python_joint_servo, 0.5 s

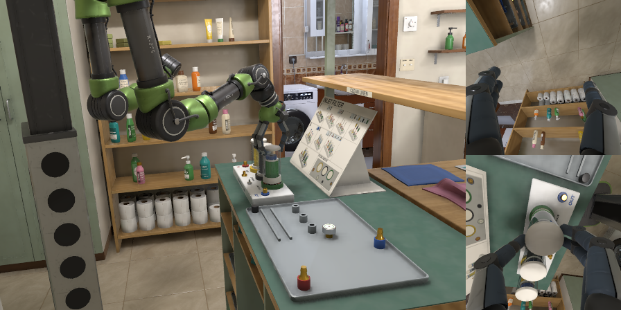R joints -18 3 106 -10 -72 -164, 513 -96 1018, -5 -1 -100, -100 -4 5, 50, tips 0 -33 145, 12 34 147, -12 34 147. L joints 32 -6 119 -41 -113 -83, 344 461 1051, 17 10 -98, -78 62 -7, 126, tips 0 75 145, 12 -74 147, -12 -74 147. Torso joints 806. Base. Camera -161 -1171 1345, 43 86 -26, 89 -46 -5
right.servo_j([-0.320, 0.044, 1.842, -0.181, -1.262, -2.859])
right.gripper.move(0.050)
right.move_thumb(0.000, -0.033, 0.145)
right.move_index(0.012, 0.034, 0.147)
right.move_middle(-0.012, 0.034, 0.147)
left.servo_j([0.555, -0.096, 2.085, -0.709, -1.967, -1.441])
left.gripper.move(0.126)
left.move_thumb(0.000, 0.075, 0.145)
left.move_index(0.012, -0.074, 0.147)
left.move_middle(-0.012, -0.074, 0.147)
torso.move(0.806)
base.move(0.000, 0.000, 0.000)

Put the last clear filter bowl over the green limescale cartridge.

right.servo_j([-0.319, 0.042, 1.826, -0.181, -1.244, -2.857])
right.gripper.move(0.035)
right.move_thumb(0.000, -0.018, 0.142)
right.move_index(0.012, 0.021, 0.144)
right.move_middle(-0.012, 0.021, 0.144)
